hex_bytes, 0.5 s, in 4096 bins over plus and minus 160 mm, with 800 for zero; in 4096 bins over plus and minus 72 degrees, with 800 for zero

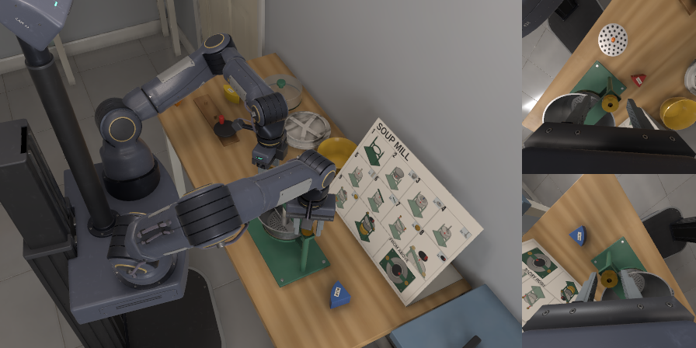R 115 1021 703, 0 100 0, -99 0 11, 42. L 24 1020 892, 1 100 0, 45 0 89, 65. Base. Camera 1225, 0 76 65, 100 0 0

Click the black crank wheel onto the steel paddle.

8008008008008008009D27FB8007F98028047FF0A9800800800
